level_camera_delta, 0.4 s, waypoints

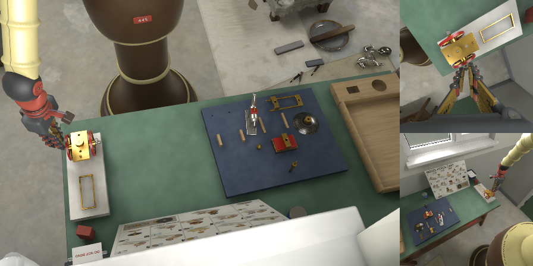R -373 1010 519, 0 100 0, -21 0 -98, 10. Camera 1126, 3 88 48, 100 -4 0

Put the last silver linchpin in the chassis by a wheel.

R500509501500500500490
